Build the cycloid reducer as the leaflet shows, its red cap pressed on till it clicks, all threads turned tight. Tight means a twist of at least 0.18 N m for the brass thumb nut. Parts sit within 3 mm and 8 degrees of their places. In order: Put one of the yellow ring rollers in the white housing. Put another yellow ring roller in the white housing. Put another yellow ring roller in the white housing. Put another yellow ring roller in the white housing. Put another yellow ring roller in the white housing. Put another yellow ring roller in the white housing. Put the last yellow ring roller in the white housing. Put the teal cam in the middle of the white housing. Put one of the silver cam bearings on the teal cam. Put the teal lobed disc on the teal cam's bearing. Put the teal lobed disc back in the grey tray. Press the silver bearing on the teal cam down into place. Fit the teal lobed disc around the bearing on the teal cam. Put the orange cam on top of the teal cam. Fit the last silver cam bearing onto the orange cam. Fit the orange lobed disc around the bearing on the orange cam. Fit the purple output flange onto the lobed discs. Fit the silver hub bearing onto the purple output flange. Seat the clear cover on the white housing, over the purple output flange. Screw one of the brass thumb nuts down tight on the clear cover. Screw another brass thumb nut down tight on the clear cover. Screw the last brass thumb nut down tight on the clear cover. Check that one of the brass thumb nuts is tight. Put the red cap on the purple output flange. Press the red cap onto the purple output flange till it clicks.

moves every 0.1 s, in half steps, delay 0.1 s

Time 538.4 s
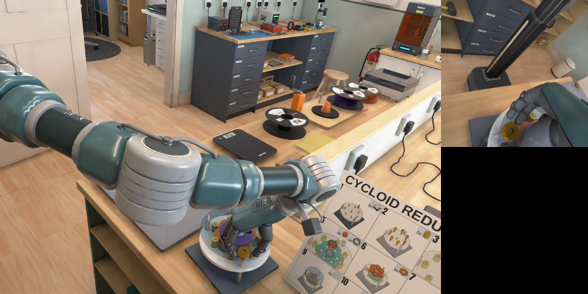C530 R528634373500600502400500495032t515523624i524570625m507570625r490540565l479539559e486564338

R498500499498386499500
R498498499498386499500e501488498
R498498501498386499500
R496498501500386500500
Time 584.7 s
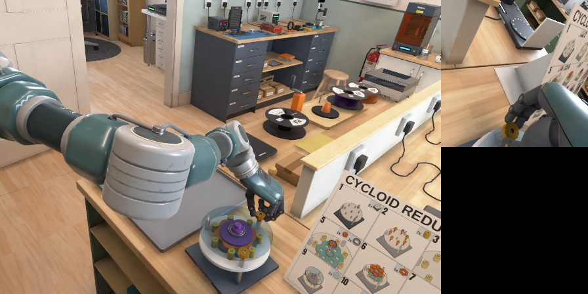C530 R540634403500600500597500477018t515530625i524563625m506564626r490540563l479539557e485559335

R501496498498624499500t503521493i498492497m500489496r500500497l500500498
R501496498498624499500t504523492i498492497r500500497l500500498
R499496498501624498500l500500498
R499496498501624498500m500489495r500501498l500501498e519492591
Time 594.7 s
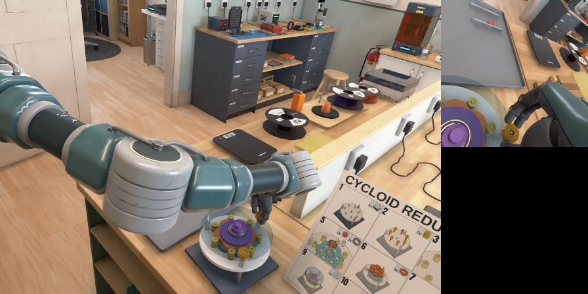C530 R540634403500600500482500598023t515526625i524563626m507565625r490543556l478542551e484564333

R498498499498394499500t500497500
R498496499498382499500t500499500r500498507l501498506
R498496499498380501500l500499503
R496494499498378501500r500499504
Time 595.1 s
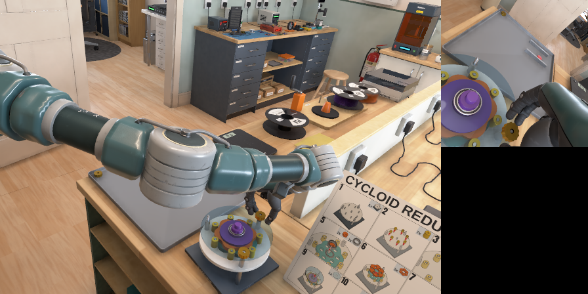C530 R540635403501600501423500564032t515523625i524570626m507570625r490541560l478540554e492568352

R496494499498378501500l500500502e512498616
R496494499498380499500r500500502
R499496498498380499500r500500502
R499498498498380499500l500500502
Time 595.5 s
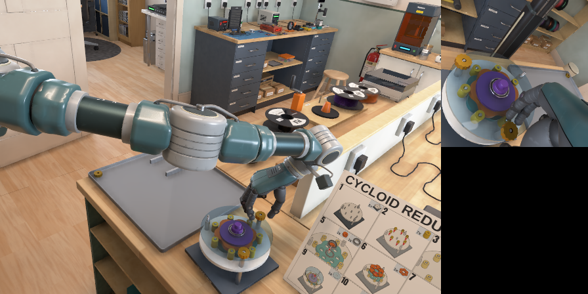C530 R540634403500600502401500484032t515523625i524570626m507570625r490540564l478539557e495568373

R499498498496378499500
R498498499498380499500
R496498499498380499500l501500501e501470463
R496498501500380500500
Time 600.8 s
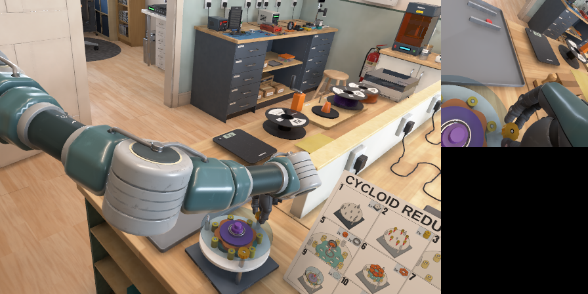C530 R540635403500600500490500600017t515530624i524562625m506563625r490542556l478541551e483564332

R496498501
hold
Rt502516495i498491497m500493497
Rt501505499i499497499m500498499
R496498501500498500500t500499500i500501500m500501500
R496498501500494500500i500502500
R496498501500488500500t501499500i500502500m500502500
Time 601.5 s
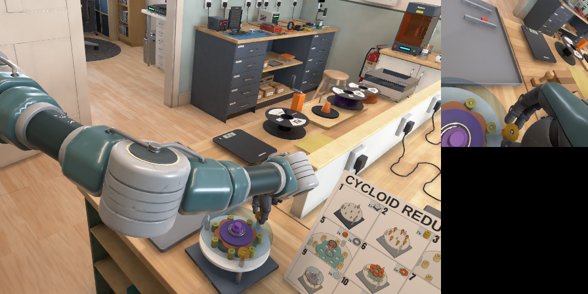C530 R540635403500600500492500600020t514528625i524562625m506563625r490542556l478541551e482564331

R496498499500468500500t501499500i500503500m500503500
R496498499500446500500t501496500i500507500m500506500r500499501l500499501
R498500499498416499500i500506500r500497503l500499504
R500498500498392499500t500498500r500499506l500499503
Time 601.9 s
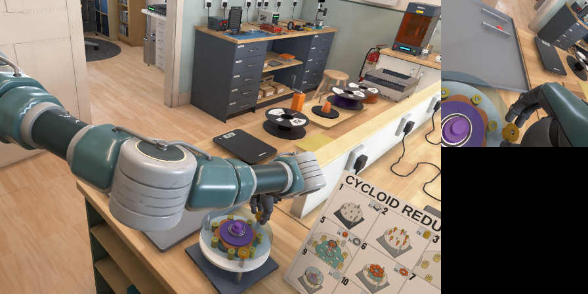C530 R540635403500600500471500596026t515526625i524566626m506567625r490542556l478541551e485565336

R500496500498378499500i500501500m501501500r500499505l501499506e548516637
R498496499500376500500
R496494499498376499500r500500502l501499504
R494496498498376501500r500500502
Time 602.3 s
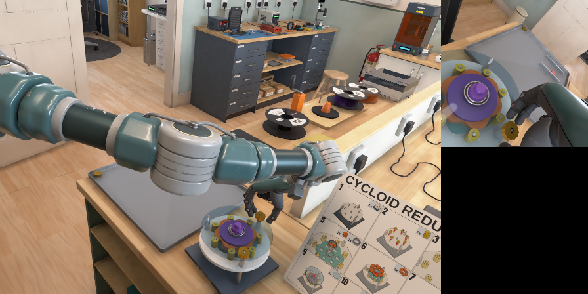C530 R541635403501600501410500545032t515524625i524570625m506570625r490540562l479539558e493568360

R496494499496376499500r500500502
R497496497496376499500r500500502
R499496498496376499500r500500502
R499498498498376499500e504472495
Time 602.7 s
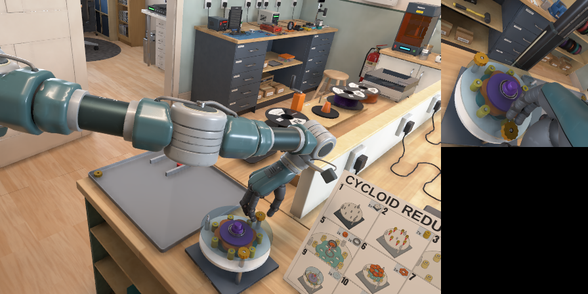C530 R540635403500600501409501460032t515524625i524570625m507570625r490540565l479539559e495567374

R498498499498378499500
R496500499498378501500
R496500501498378501500
R498500501500378500500
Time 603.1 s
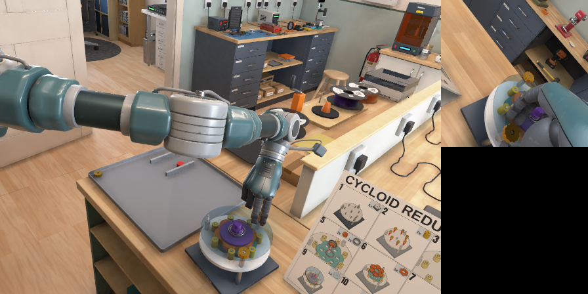C530 R541635403500600500473500404032t515524625i524570625m507570625r490540566l479539559e495561369

R498498501500378500500
R496498501500378500500
R493500502499378502500e471490406
R494500500500380500500
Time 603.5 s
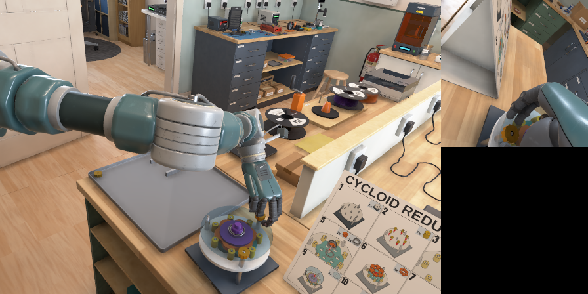C530 R541635403500600500557500418032t515524625i524570625m507570625r490540566l479539559e492557353

R496498501500398500500
R496498501500422500500
R498500501500448500500
R498500501500468500500
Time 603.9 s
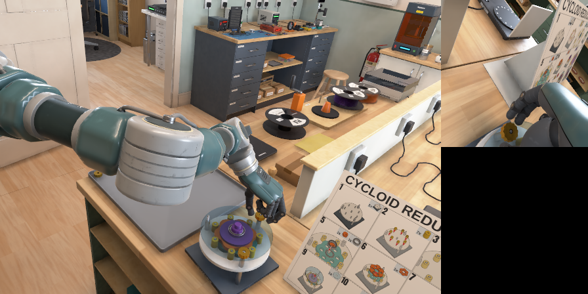C530 R540634403500600499597500476032t515524625i524570625m507570625r490540566l479539559e485558336

R498500499500484500500
hold
R496498499502500499500
hold
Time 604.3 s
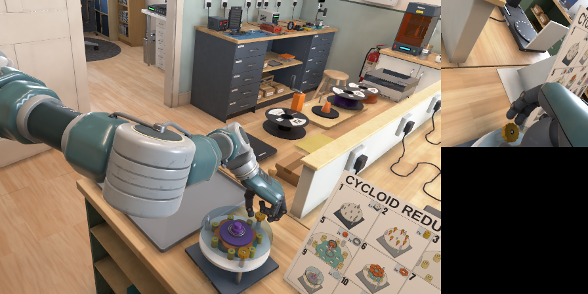C530 R540635403500600499600500492032t515524625i524570625m507570625r490540566l479539559e484558333

hold
Rt500503500i500497500m500498500
Rt500506500i500495500m500495500
R498498499500502500500i500495500
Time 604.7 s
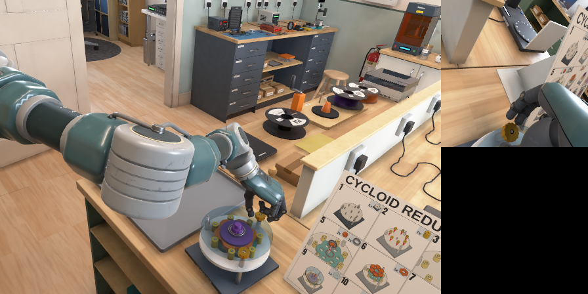C530 R540635403500600500600500492029t515525625i524569626m507569625r490540566l479539559e483558332

Rt500505500i500494500m500495500
R498498501500502500500t500500499i500494500m500495500
R498500501500504500500i500494500m500495500
R498500499500516500500t500505499i499498499m500499499
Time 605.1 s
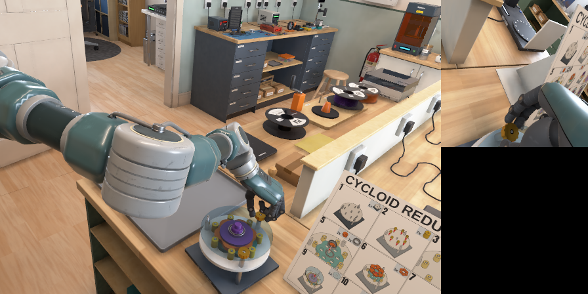C530 R540635403500600500600500490021t515527625i524562626m507563626r490540566l479539559e483558333

R496498499500536500500t501515497i499496498m499496498r500501498l500500498
R496498501500570500500t502524493i498492497m499493496r500500497e530488561
R500496500498602499500t503524492i498489496m499490496l501500497
R502496501498618499500i498488496r500500497
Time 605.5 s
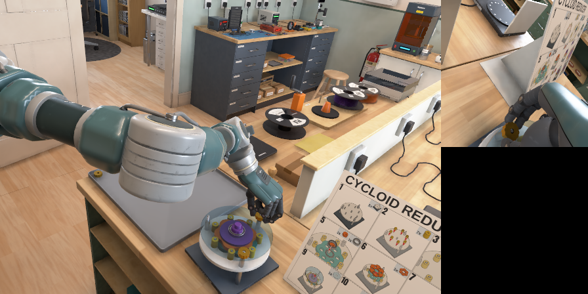C530 R540635403500600501590501456018t515530624i524562625m506563625r490540564l479539558e487557339

R501496498500622500500t503523492m500490496r500500497l501501497
R501496498501622498500r500500497
R501496498501622498500t504523492r500500497l500500498e520514587
R499494498500624500500i498490497r500500497l500500498
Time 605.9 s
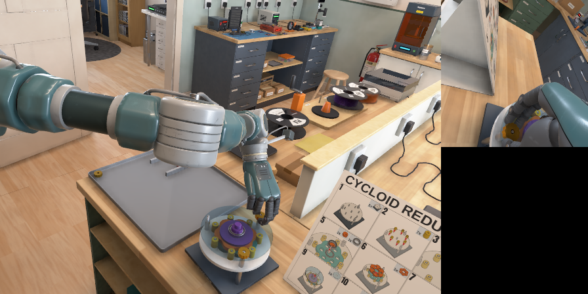C530 R540635403500600500525500403017t513530624i524561625m506563625r491540560l479540554e494558358

R499494498500620500500
R498496499500602500500
R498494499501578498500t506523492i498489496m500489495r499501498l500501499
R498494499501544498500
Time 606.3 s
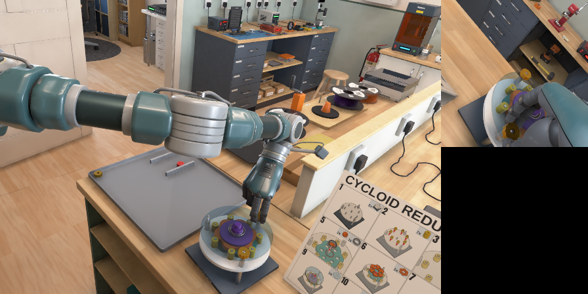C530 R540635403499600500450500413017t513530624i524562626m506564625r491540558l479540553e495562372

hold
Rm499488495r500501499l500501499
hold
R498496499502504501500t508524491i498488495m499487494r500502499
R498496499502518501500t508526491i497487495m499486494
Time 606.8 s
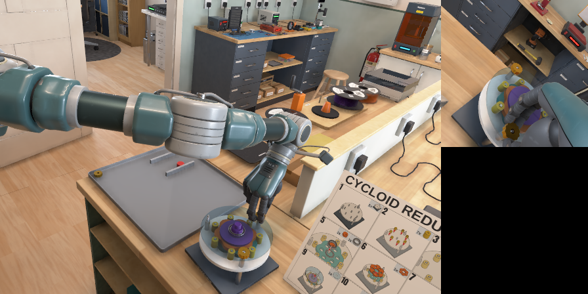C530 R540635403500600500440500420017t513530624i524561625m506564625r490541556l478541551e495564374

R498494499501534498500t508526490
R498494499501542498500
R496494499500542500500
R496494499500528500500
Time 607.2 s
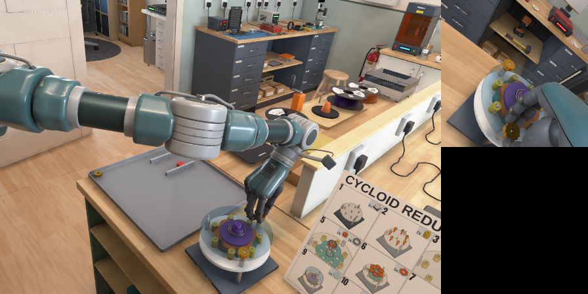C530 R541635403500600500426500433017t513531624i523562625m505564625r490543556l478542551e495565375

Rt505525491m500485493
hold
hold
Rt502513496i499494498m500492497
Rt500500499i500499500m499500500
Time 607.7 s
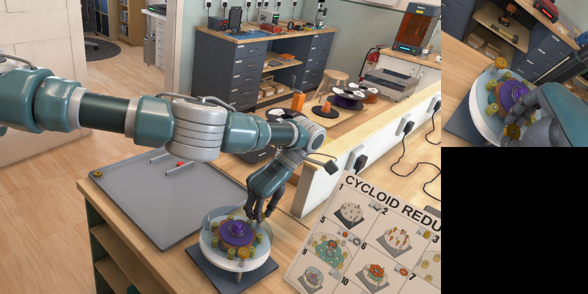C530 R541635403500600500418500443016t516532624i523560625m506565626r490543556l478542551e495566376

R495496503501496498500t500499500i500501500m500501500
R495496503500488500500t500499500i500501500m500501500
R496496501500468500500t500498500i499501500m500501500
R496498501500444500500t500498500i499502500m500502500
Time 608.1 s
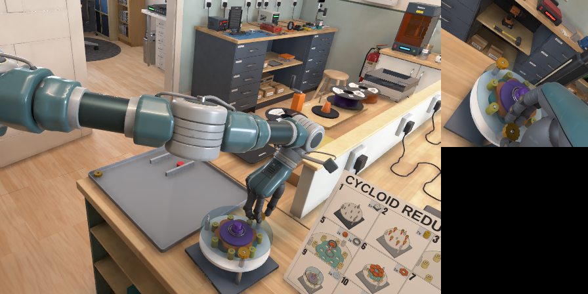C530 R541635403500600500422500438021t516529624i524563626m506567626r490543556l478542551e495566375

R496498499500416500500t499494500i500506499m500505499r500500503l500500502
R496498499500392500500t499495500i500507499m500504499r500499504l500499503
R496500499499380502500i501505499m500501499r500498507l501497504e498470451
R496500499499378502500i500502500l501498505
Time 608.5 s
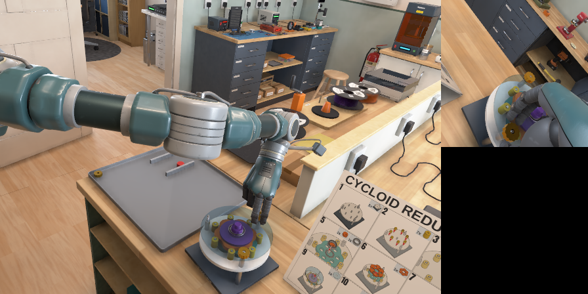C530 R541635403500600501475501403031t516524624i523570625m506571625r490542559l478541553e495562370

R496498501500378500500r500500503l500500503
R496500501500378500500r500500502l500500503
R496500501500378500500r500500502
R494500500500378500500i500499500
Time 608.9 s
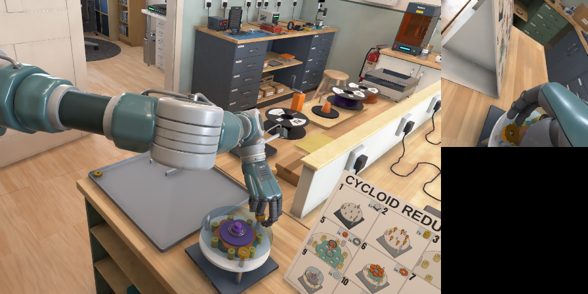C530 R541635403499600500558500419032t515524624i523571625m506570625r490541564l478539558e493557355

R493498502500378500500r500500502l500500501
R494498500500382500500
R496500499500400500500
R496500499501422498500
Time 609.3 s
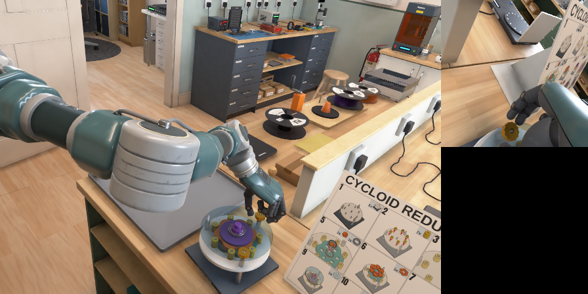C530 R540635403499600499599501490031t515524624i523570625m506570625r490541566l478539559e485558335

R498498501502448499500
R498498499502468501500
R498498499500484500500
hold
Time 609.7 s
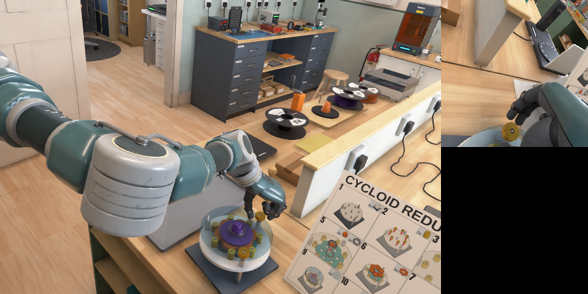C530 R540635403500600500597500524031t515524624i523570625m506570625r490541566l478539559e480559327

hold
hold
Rt500504500i500497500m501496500
R496500499502502501500
Ri500497500m500496500
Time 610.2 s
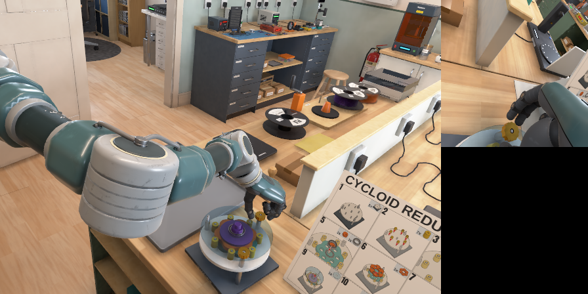C530 R540635403500600499597500525028t515525624i523568625m506568625r490541566l478539559e479559326

R498498501500502500500t499503500i500497500m500496500
R498498501t499503500i500497500m500496500
R498498501500504500500t500503500i500497500m500495500
R496498499500516500500t500498500i500496500m500501500
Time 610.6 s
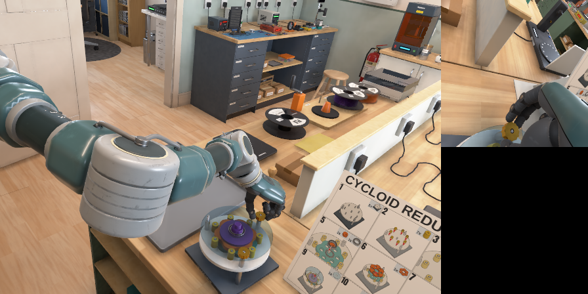C530 R540635403500600500597500524022t515528624i523565625m506564625r490541566l478539559e479559326

R496498499500528500500t501506499i500498500m500497499
R496498501498522499500t502522493i499491497m499489495r500500497l501500498
Rt503530489i498487495m499485493
R498498499501502498500m499485493r500500497l501501497
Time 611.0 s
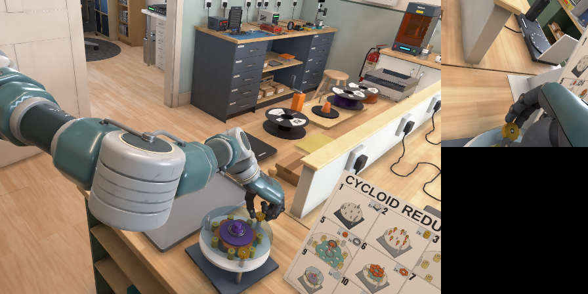C530 R540635403500600499599500510018t515530624i524563625m506564625r490541565l479539558e481559329

Ri498487495m500484493r500500497
Rm500485494r500500497l501500498
R498496499500502500500r500500497l500500498
R498498499500518500500i498488496r500500497l500500498
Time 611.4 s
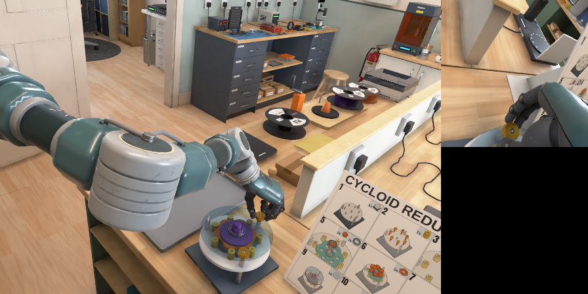C530 R540635403500600500600500509018t515530624i524562624m507564625r490541561l479540555e481559329

R498498499500534500500
R498498501500542500500t503528489r500501497l500501498
R498498501500540500500
R496496499498526499500t506530488i497488496m498484493l500501498
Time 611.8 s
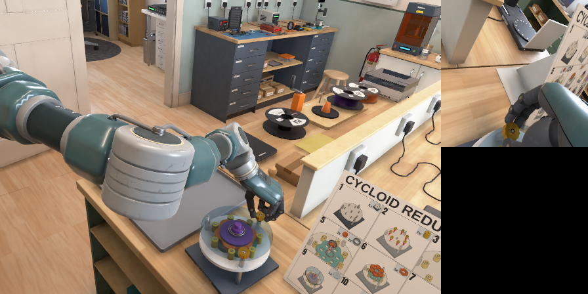C530 R540635403500600500599500486017t512531624i524561624m507564625r490541558l479540553e483559332

R497496497498512499500t509533485i497487495m498481491r499501498
Rt510536483i497485494m498479490l500501499
Rt511538481i497483493m499479489
R497498497500502500500r500501499
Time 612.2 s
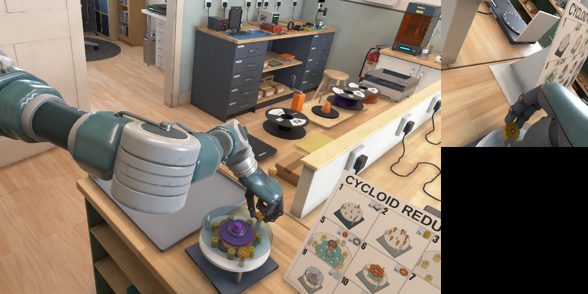C530 R540635404500600500598500478016t511532623i524561624m505563625r490542556l478542551e485559335

R499498498500518500500
R498496499500534500500
R498496499500542500500
R499496498500542500500
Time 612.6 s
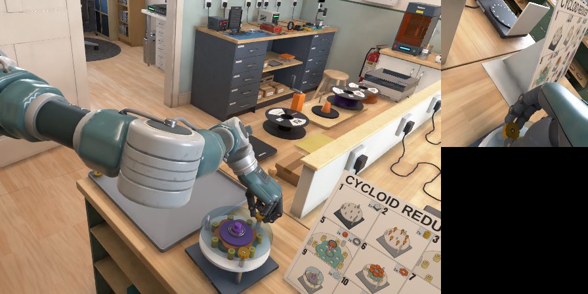C530 R540635404500600500593500464016t511532623i524561624m505563625r490543556l478542551e486559338

R497496497500528500500t512538481
hold
Re505482512
Rt514538481e505480512
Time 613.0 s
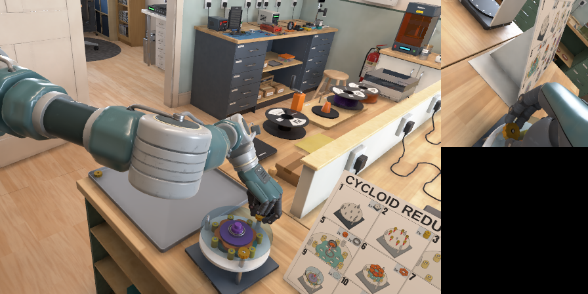C530 R540635404500600500586500450015t510532623i524561624m505563625r490543556l478542551e488559342

hold
hold
R497496497500518500500
R497496497500536500500
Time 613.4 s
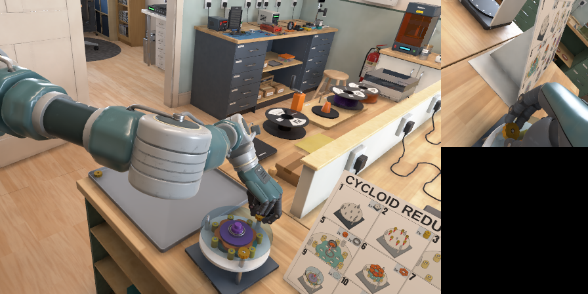C530 R540635403500600500586500449016t511531624i524561624m505563625r490543556l478542551e488559342

R498496499498546499500t514538480
R496496499498544499500
R497496497500528500500
hold
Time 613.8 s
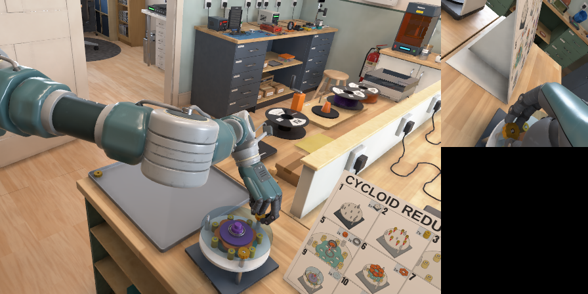C530 R540635404500600500568500427015t510532623i524561624m505563625r490543556l478542551e491559349

R497496497500504500500t517538480i496483493m500479489
hold
R496496499t513530487i497487495m498484492
Rt504512497i499495498m496493497
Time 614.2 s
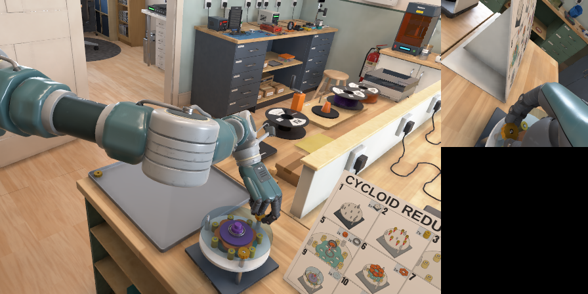C530 R540635403500600500566500425017t512530624i523562625m511562625r490543556l478542551e491560349

Rt498501500i501499500m497501501
Rt498500500i501500500m499503501
Rt499500499i500501499m499504500
Rt500499499i500501499m499503500
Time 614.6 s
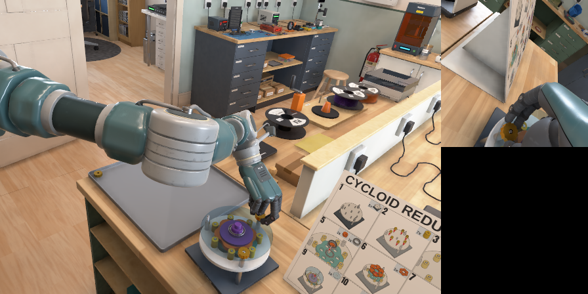C530 R540635403500600500566500425020t510528624i524564625m506564625r490543556l478542551e491560350

Rt501494499i500505500m500506500r500499501l500499501
Rt504493500i500508500r500499502l500500503
Rt504496501i500506501m500503500r500498506l500499504
Ri499502501r500499504l501497504
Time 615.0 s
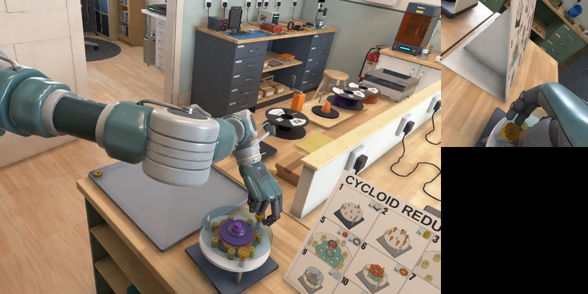C530 R540635403500600500566500425032t512523623i524570625m506570625r490542557l478541553e491560350

Rt502501501l501498505
Rr500498503
Ri500499500r500498503
Rr500499503l500500502
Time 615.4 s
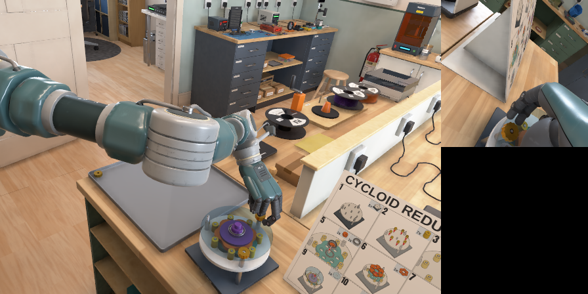C530 R540635403500600500566500425032t514523624i523570626m506570625r490540562l478539558e491560350

R498494499
R498488499r500501501
R496480499r500501501
R496476501r500501501
